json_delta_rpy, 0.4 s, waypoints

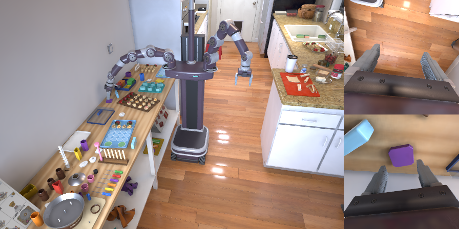R 260 -748 55, 9 -28 -96, 95 31 0, 67. L 296 457 293, 0 0 -100, 0 100 0, 94. Base. Camera 1959 313 1154, -79 -21 -58, -22 97 -5

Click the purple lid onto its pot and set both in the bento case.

{"right": {"position": {"x": 2.7, "y": 0.5, "z": -36.6}, "rotation": {"roll": 0.8, "pitch": 0.1, "yaw": 0.0}}, "left": {"position": {"x": 0.4, "y": -0.9, "z": 0.2}}}
